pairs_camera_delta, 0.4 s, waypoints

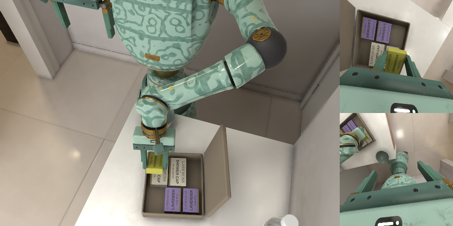R -197 -207 672, 0 57 82, -95 -25 18, 110. L -43 149 811, -2 83 56, -100 -5 4, 47. Camera 862, 0 -57 -82

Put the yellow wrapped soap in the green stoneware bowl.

R: position x=+0 y=+0 z=+0 rotation rx=-0.1 ry=+0.0 rz=+0.0 | L: position x=-3 y=-119 z=+101 rotation rx=+14.1 ry=+0.5 rz=-0.3 grip=-20
